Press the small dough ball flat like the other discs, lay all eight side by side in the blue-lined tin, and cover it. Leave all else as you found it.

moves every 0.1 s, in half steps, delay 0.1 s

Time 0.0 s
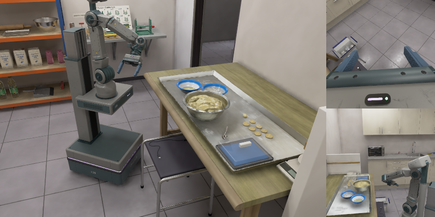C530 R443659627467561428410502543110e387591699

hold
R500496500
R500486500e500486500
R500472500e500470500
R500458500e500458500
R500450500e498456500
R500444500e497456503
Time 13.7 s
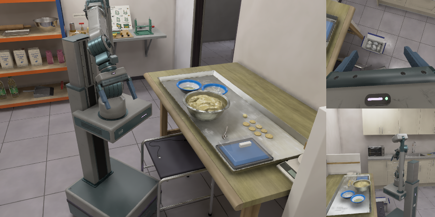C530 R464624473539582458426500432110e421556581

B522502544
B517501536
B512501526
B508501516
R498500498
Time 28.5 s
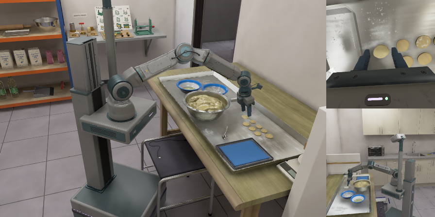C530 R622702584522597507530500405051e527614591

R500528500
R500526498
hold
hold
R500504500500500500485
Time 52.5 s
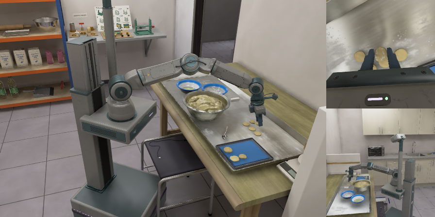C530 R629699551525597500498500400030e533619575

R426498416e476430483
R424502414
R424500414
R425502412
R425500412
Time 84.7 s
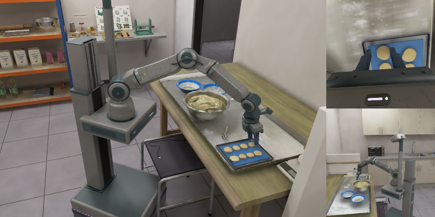C530 R612700517523597506527500404045e530609554

R504460575503498495500
R507472595503498493500
R507482607502498491500
R508484611502498491500
R508484611502498491500
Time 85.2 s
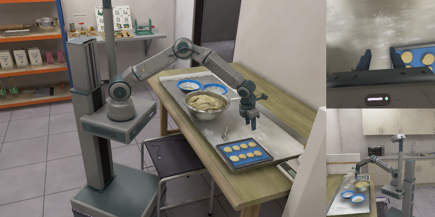C530 R614691541529595509529500404045e524598569

R508486611502498491500
R508486611504498491500
R506486609504498491500
R504486610504498491500e477482544
R502486610502498491495e475484544
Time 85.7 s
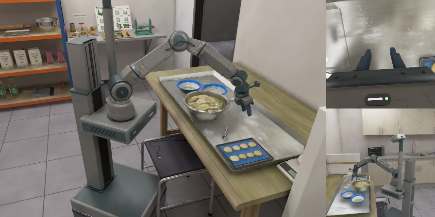C530 R615688566536593512530500405045e519594580

R500488611502498491500
R496490611502498491500
R494490612504500491500
R489490609504500491500
R487494607502498491500
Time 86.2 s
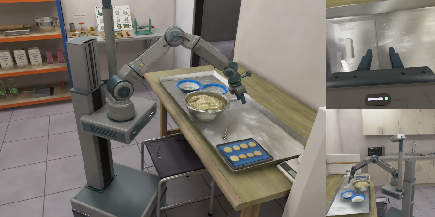C530 R615685595543589514531500405040e513592592

R486496601503498493500
R487498581503498493500
R491498553
R495498526
hold
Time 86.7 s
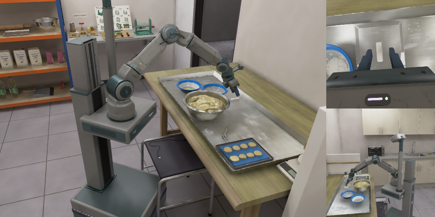C530 R612684615547587516532500405040e507592603

R500500500
hold
R500502500
R504516501
R509532502
R513542505
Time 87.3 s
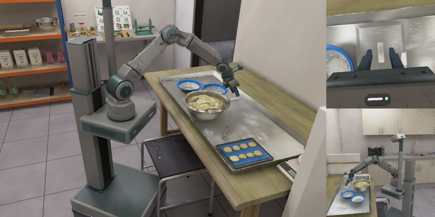C530 R612686616547587516532500405040e507592603

R513540505
R513534503
R513524503
R507512503
R502504502
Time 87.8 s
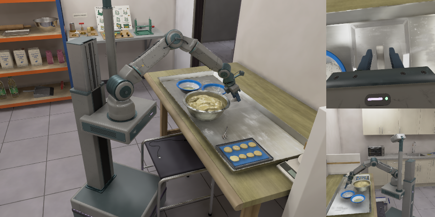C530 R616695617547587516532500405040e512599604

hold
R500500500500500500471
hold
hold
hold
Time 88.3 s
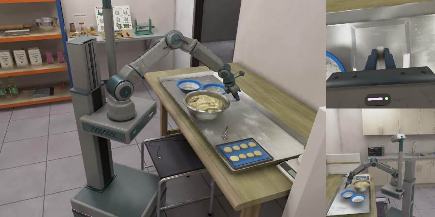C530 R616695617547587516532500405018e512599604

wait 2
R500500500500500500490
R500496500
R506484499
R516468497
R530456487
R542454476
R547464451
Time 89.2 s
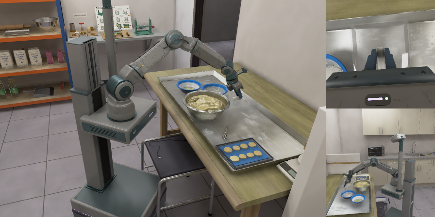C530 R620689616547587516532500405018e512600604

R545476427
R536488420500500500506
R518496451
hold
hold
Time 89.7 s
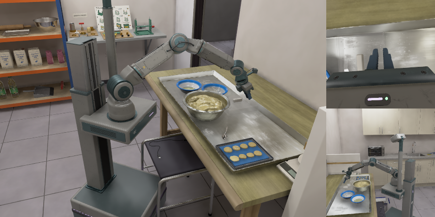C530 R628685601547587516532500405011e519602595

hold
hold
R487500513500500500529
R471500527
R453498545
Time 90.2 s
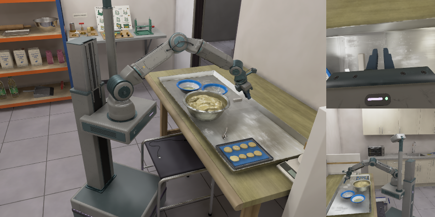C530 R627685603547587516533500405029e518601596

R444496551
R451498546
R466498532
R485500514
R493500506
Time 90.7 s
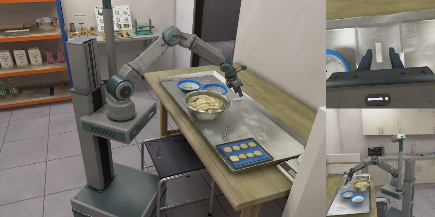C530 R616684614547587516533500405040e509594603

hold
hold
R505516503
R510532506
R514544509
R514540509
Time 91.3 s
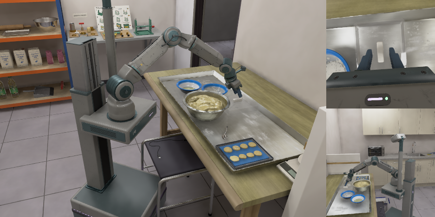C530 R616687614547587516532500405040e510596603

R512534508
R511526506
R507514503
hold
hold
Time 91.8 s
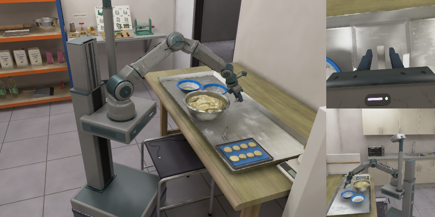C530 R619695616547587516532500405040e514602604

R500498500502500498471
hold
R500498498500500500500
hold
R500500500
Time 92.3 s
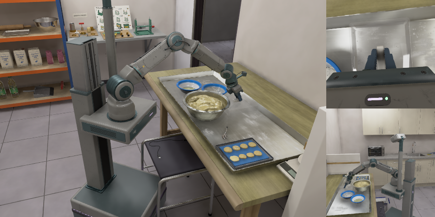C530 R619695616547587516532500405018e514602604

hold
R500500500500500500490
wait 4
R503482497
R509466494
R521450485
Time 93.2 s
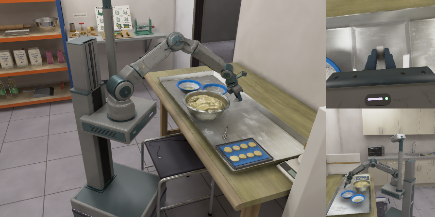C530 R620693616547587516532500405017e514601604

R528452471
R537462445
R537478418
R537490398
R536494392
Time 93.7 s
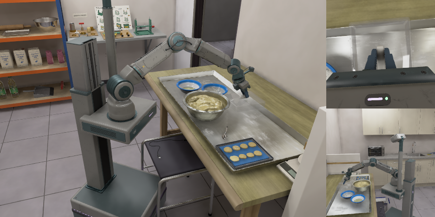C530 R627685606547587516532500405017e517601598

R533496388
R526498386
R513498382
R501498383
R487498384
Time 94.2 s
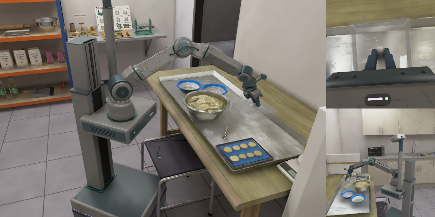C530 R634684574547587516532500405017e525603578

R477500384
R465500389
R456500391
R448500395e482466436
R442502396
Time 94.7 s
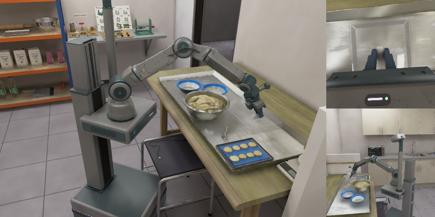C530 R628684548548586516533500405017e524598566

R440502396
R441500398
R439502401
R439502399
R442502402
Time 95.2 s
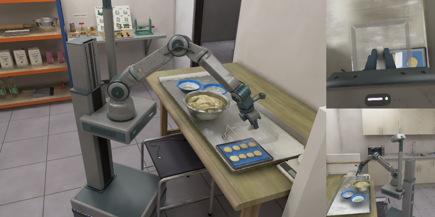C530 R611685520548586517533500405017e517590548

R447504409
R459514433
R474518457
R487514480
hold
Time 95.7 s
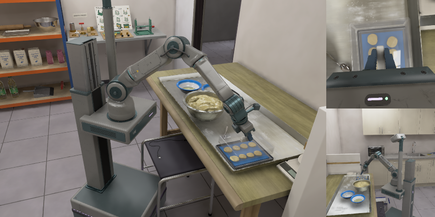C530 R601688502548586517533500405017e515590539

hold
hold
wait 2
R500508500
R500518500
R498522500
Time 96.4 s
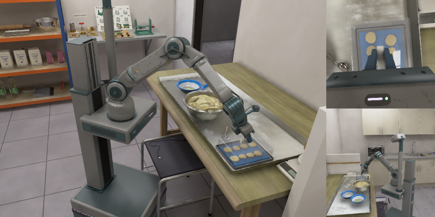C530 R601690502547586517533500405017e516591539

R498518500
R498516500
R500516500
hold
hold
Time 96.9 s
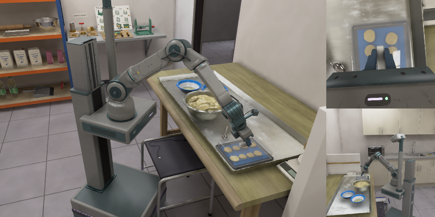C530 R601694502547586517533500405018e517592538

R500502500500500502524
hold
R500502500
hold
R498496500
R493480497
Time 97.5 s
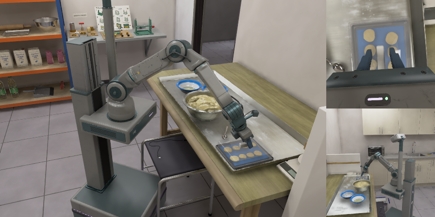C530 R601695502547587517533501405042e517593538

R487462495500502498518
R476446491
R464436487500504498500
R451428480501510496500
R440424476502514491500
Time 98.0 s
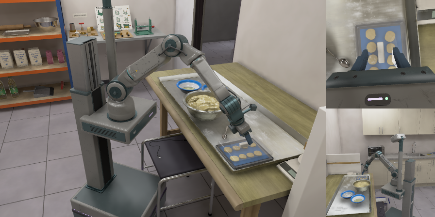C530 R595683500549586515530500405060e509583539

R433422476502514491500
R435426475503512493500
R451442482503510495500
R466462487501508496500
R484482493
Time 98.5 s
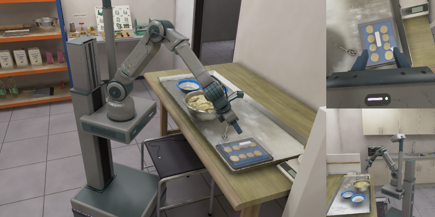C530 R581666495555582512520500402060e495572541

hold
hold
hold
hold
hold
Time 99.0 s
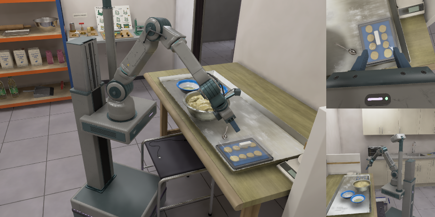C530 R579664494556582511519500402060e493570541

hold
hold
hold
hold
hold
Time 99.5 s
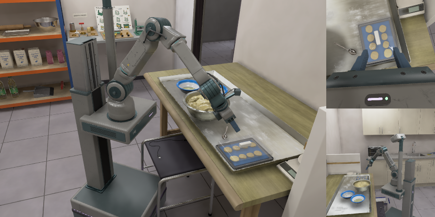C530 R579664494556582511519500402060e493570541

hold
hold
hold
hold
hold
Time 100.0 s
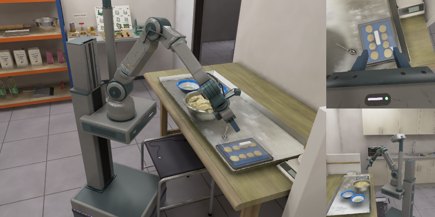C530 R579664494556582511519500402060e493570541

done
